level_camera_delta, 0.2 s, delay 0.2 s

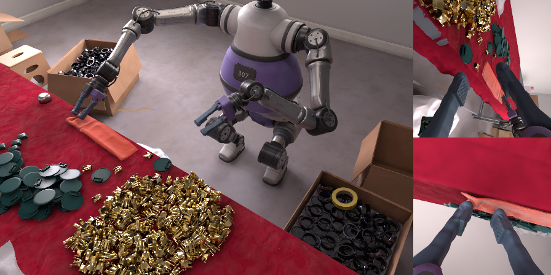R -536 826 1025, -54 53 -65, 77 0 -64, 28. L -27 725 822, -81 38 -44, -34 -93 -18, 40. Camera 1590, -1 69 73, 100 2 0

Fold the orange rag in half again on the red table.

R500508499500500500500 L500500500
